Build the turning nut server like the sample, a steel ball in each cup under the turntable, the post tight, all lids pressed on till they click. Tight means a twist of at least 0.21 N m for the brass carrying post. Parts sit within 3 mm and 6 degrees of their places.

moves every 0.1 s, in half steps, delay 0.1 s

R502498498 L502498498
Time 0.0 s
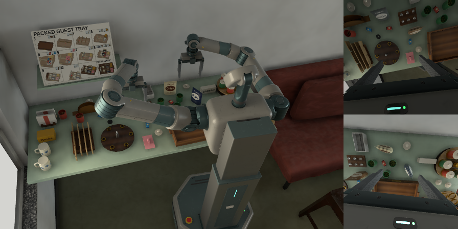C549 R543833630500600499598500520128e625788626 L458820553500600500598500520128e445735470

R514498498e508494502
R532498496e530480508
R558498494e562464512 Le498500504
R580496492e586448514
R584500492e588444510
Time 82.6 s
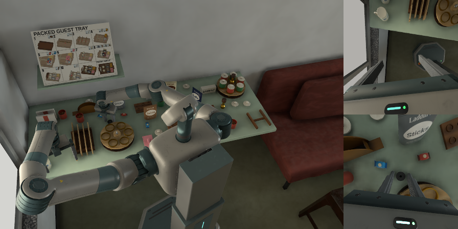C549 R414888574504598517598500478046e495802561 L381820448500600500584500554128e399735366

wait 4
R504498500500500500490
hold
hold
hold
R504476498
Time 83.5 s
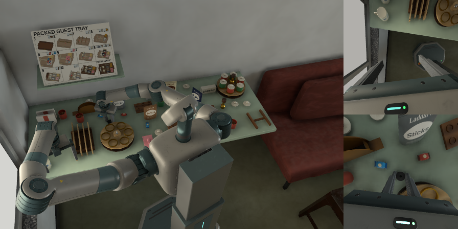C549 R414888574504598517598500478032e494802560 L381820448500600500584500554128e399735366

R504450494
R510412484
R520390470
R532386446
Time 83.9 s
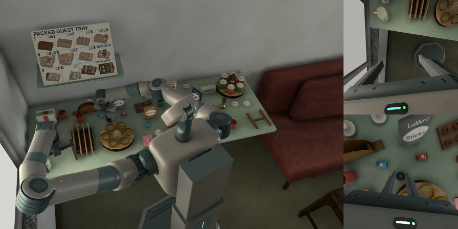C549 R414882573504598517598500478032e495798562 L381820448500600500584500554128e399735366

R544398422
R555422400
R563442386
R563464386
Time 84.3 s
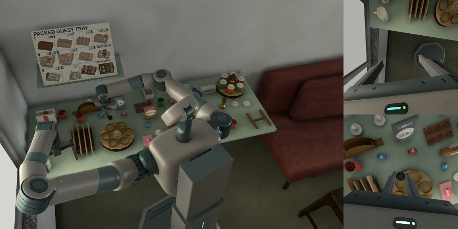C549 R420865562503598518598501478032e500786568 L381820448500600500584500554128e399735366

R559482396
R544500424
R528514450
R514520476
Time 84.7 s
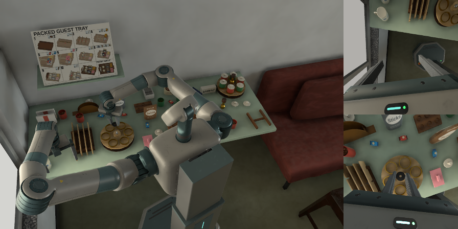C549 R429860545504598518598500478032e503782569 L381820447500600500584500554128e399735366

R508520488
R504518496
R504516498
R502516500
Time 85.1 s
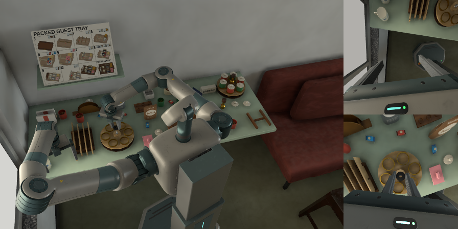C549 R430864542504598517598499478032e502785569 L381820448500600500584500554128e399735366

R502514500
R502510500
R502506500
hold
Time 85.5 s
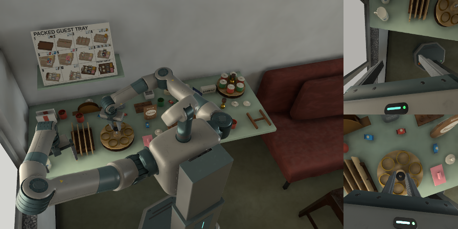C549 R430867542504598517598499478032e502786569 L381820448500600500584500554128e399735366

R504500500
hold
hold
hold
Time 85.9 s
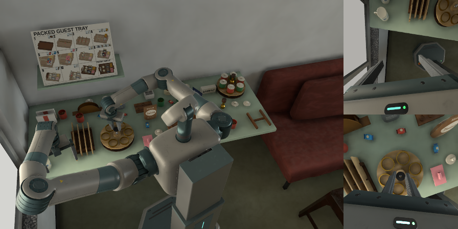C549 R431867542504598517598499478032e502786569 L381820448500600500584500554128e399735366

hold
R502502498
R504508496
R504512494
R504512496
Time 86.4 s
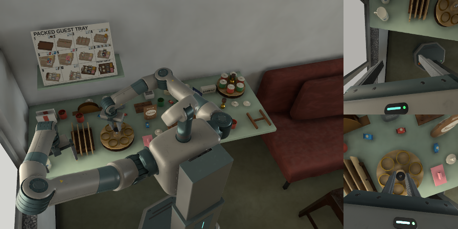C549 R431868542504598517598499478032e502786569 L381820448500600500584500554128e399735366

R504512498
R504512498
R502512498
R502512500
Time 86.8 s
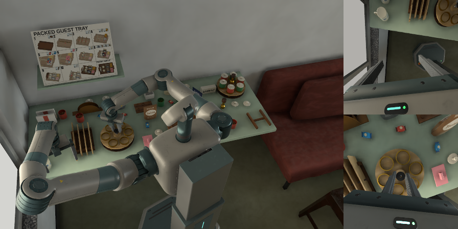C549 R431871541504598517598499478032e502788569 L381820448500600500584500554128e399735366

R502498500
hold
hold
hold
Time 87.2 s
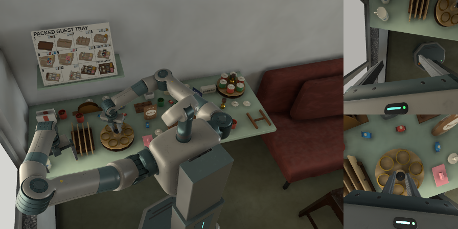C549 R431871541504598517598499478032e502788569 L381820448500600500584500554128e399735366

hold
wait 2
R502500500
R502502500
R502504498
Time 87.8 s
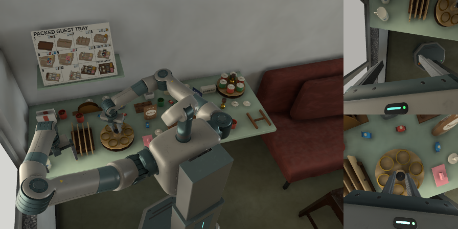C549 R431871541504598517598499478032e502788569 L381820448500600500584500554128e399735366

R504506498
hold
R504504498
R504504500
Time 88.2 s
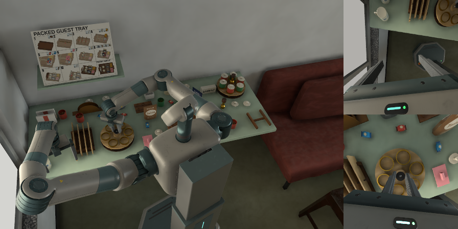C549 R431872541504598517598500478032e502789569 L381820448500600500584500554128e399735366

R504504500
R504504500
R504504498
R504506498
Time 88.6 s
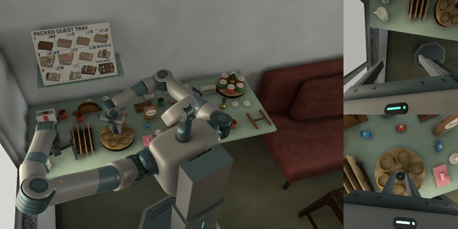C549 R431873541504598517598500478032e502789569 L381820448500600500584500554128e399735366

R504506498
R504506498
R504506498
hold
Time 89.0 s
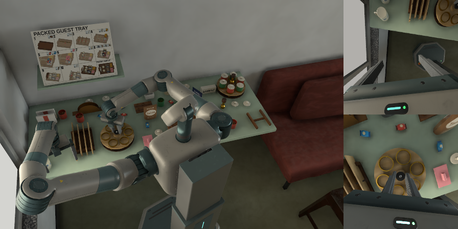C549 R431874541504598517598500478032e502790569 L381820448500600500584500554128e399735366

R504504498
R504504498
R504504498
R504504498
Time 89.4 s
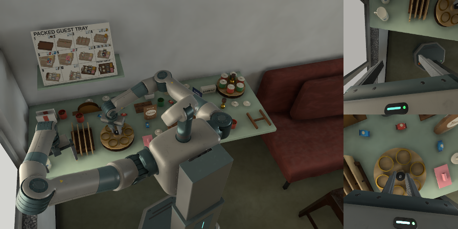C549 R431875541504598517598500478032e502791569 L381820448500600500584500554128e399735366

R504504498
R504504498
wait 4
R502502498
R504502500
R506504500
R506504498
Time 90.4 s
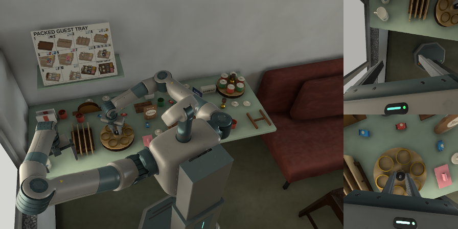C549 R431875541504598517598500478032e501791569 L381820448500600500584500554128e399735366

R506502498
R506502496
R504504496
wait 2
R502502494
R502502496
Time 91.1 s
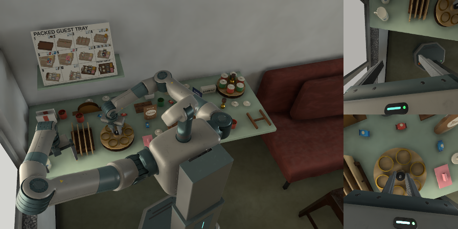C549 R431875541504598517598500478032e501791569 L381820448500600500584500554128e399735366

R500504498
hold
R502502500
hold
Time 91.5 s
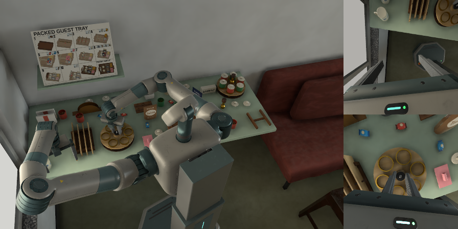C549 R431875541504598517598499478032e501791568 L381820447500600500584500554128e399735366

R502504502
R502502504
R504502504
R506504504
R508502502
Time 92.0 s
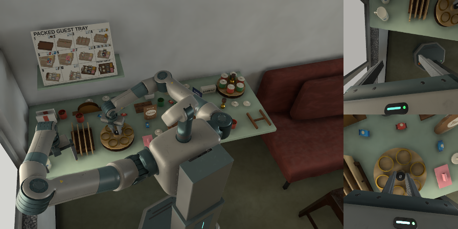C549 R431875541504598517598500478032e502791569 L381820447500600500584500554128e399735366

hold
R508504500
R510504498500500500500
hold
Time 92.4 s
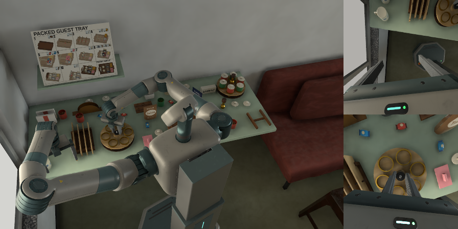C549 R431875541504598517598500478032e502791569 L381820447500600500584500554128e399735366

R510502496
R510504494
hold
R506504494
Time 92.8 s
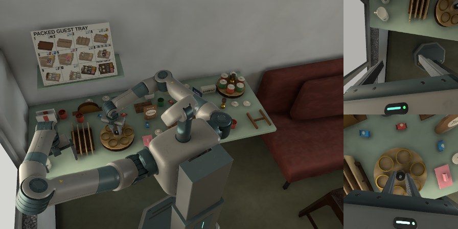C549 R431875541503598517598501478032e502791569 L381820448500600500584500554128e399735366

R504504496
R500504498
R498504498
R498504500
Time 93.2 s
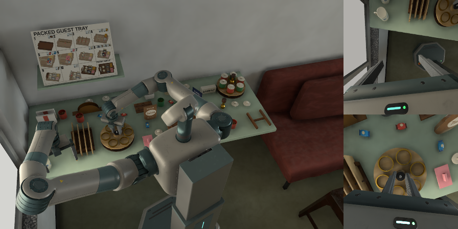C549 R431875541504598517598500478032e502791569 L381820448500600500584500554128e399735366

R496504500
hold
R500502502
R500504500
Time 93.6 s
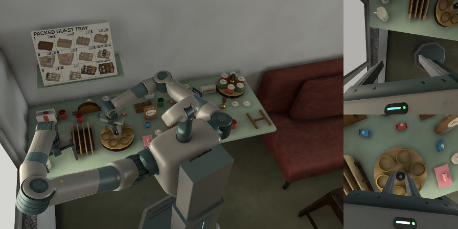C549 R430875541504598517598499478032e501791568 L381820447500600500584500554128e399735366

hold
R498502498
R496502498
R494502500
hold
R492502498
R502498500500500500500
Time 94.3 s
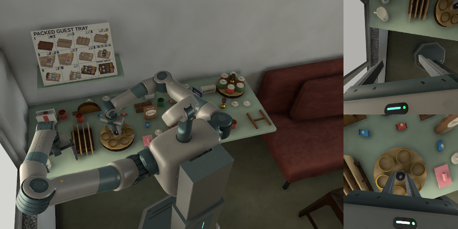C549 R430875541505598517598499478032e501791568 L381820447500600500584500554128e399735366

hold
hold
hold
hold
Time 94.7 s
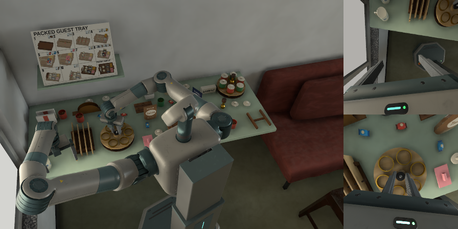C549 R430875541506598517598498478032e501791568 L381820448500600500584500554128e399735366

R500498500500500502514
R500498500500500502511
hold
hold
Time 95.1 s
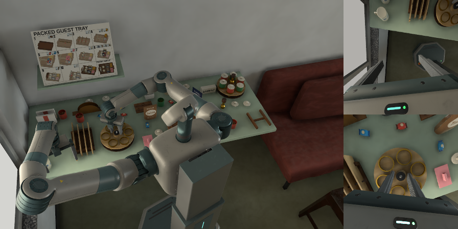C549 R430875541505598517598499478043e501791568 L381820448500600500584500554128e399735366

hold
hold
R504478500
R512454502
R534430512
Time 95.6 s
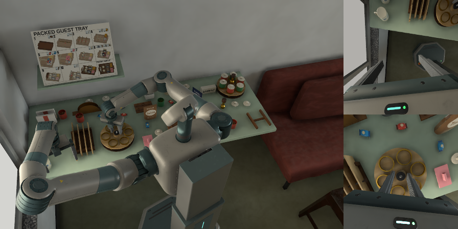C549 R430874541505598517598499478043e501791568 L381820448500600500584500554128e399735366

R562422522498500500500
R590428536
R612444545496500500500
R624464551496500500500
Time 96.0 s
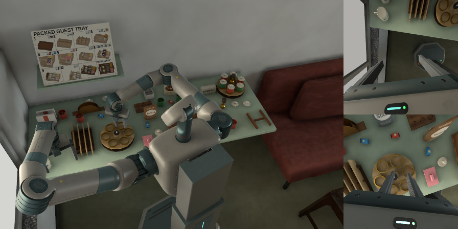C549 R440862545504599516598500478043e509783574 L381820448500600500584500554128e399735366

R630478551
R632488551496500500500
R634494553
R634498553494500500500
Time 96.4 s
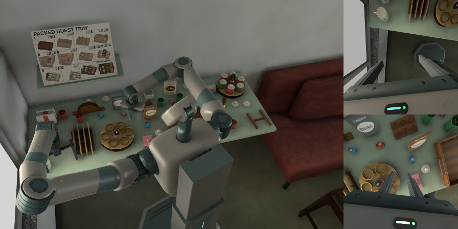C549 R461858554503599515598500479043e529779586 L381820448500600500584500554128e399735366

R634500553494502498504
R634502553e646500535
R634502553496500498500e646500525
R634502553496500500500e650500515
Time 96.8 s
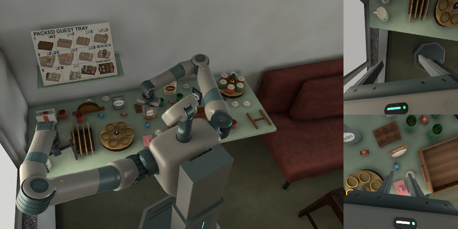C549 R483858563503599512598500478047e553780593 L381820448500600500584500554128e399735366

R634500551
R634502551496500500500
R632500553
R632500553496500500500
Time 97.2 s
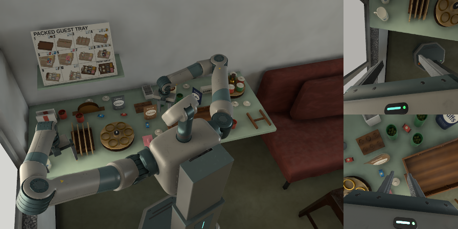C549 R506858572502600510598500478047e580780595 L381820448500600500584500554128e399735366

R632500553e656506467
R632500553496500500500e654504457
R632500553
R632500553496500500500
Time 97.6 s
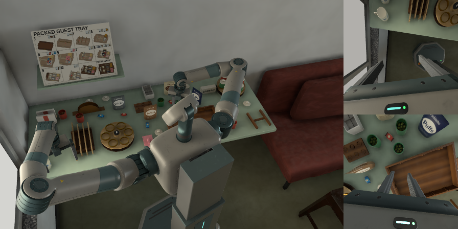C549 R530858582501600507598501479047e613782587 L381819448500600500584500554128e399735366

R632500553
R632500553496502500500
R632500553
R632500553496502500500
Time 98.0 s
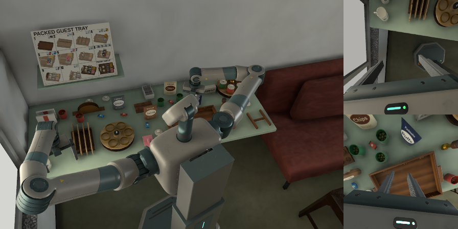C549 R550859589500600505598501478047e631784578 L381820448500600500584500554128e399735366

R630500551
R630500551498500500500
R630500551498500500500
R632500553498500500500
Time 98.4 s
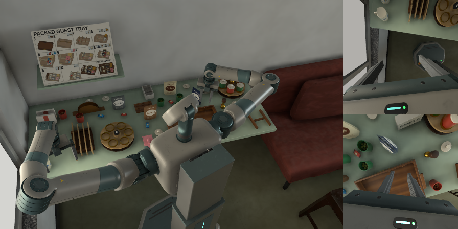C549 R572859598500600503598501478047e648787565 L381819448500600500584500554128e399735366

R632500553498500500500
R628500551498500500500
R620500547498500500500
R596508537498500498500
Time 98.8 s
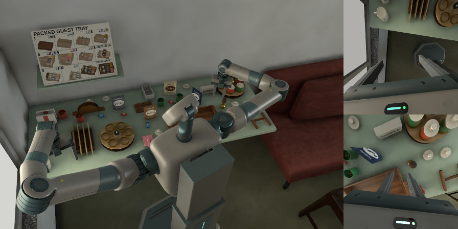C549 R594859607499600501598502478047e659788553 L381819448500600500584500554128e399735366

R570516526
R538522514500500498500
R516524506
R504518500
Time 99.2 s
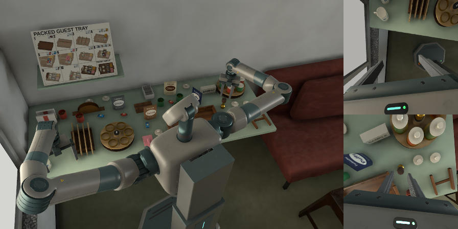C549 R605862611499600500598501478047e662789548 L381819448500600500584500554128e398735366

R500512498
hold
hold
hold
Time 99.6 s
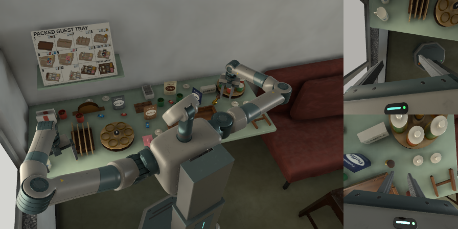C549 R605864611499600500598501478047e662789548 L381819448500600500584500554128e398735366

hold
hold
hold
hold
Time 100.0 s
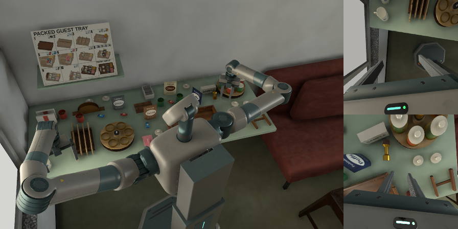C549 R605864611499600500598501478047e662789548 L381819448500600500584500554128e398735366

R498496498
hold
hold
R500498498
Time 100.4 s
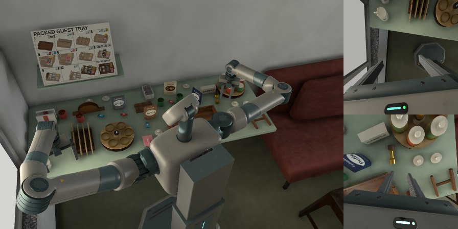C549 R605864611499600500598501478047e662789548 L381819448500600500584500554128e398735366

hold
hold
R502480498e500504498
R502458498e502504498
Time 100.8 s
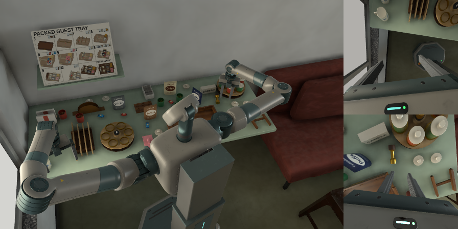C549 R605864611499600500598501478047e662789548 L381820448500600500584500554128e398735366

R502424498e500500500
R502400496e498494502
R500388496e494492508
R500392496
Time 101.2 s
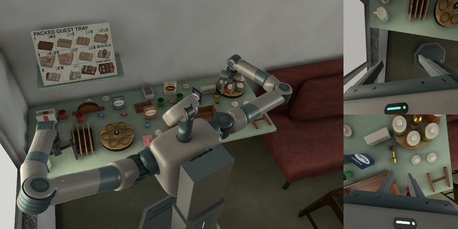C549 R605852611499600500598501478047e662789548 L381819448500600500584500554128e399735366

R502420498
R502450498
R502484498
R502504498
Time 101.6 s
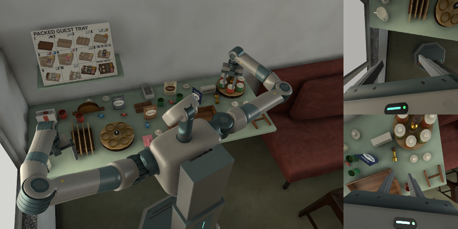C549 R605839611499600500598501478047e661788549 L381820448500600500584500554128e399735366

R502510498
R500508498
R500502498
hold
